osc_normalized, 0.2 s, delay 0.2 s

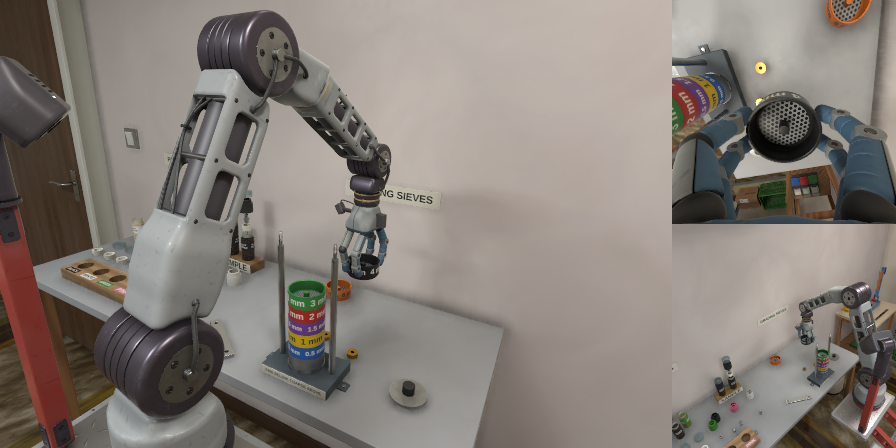R 780 -62 215, 0 0 -100, 98 -19 0, 67, tips 18 -41 147, 18 42 147, -18 42 147, -18 -41 147. Base. Camera 6 -414 599, 83 46 -32, 49 -87 3

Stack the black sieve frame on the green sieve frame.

[-0.243, 0.096, 0.083, -0.006, -0.008, -0.078, 0.18, 0.001, 0.010, -0.001, 0.000, -0.012, -0.006, 0.000, -0.006, 0.000, 0.000, 0.012, 0.000, 0.000, 0.000, 0.000]
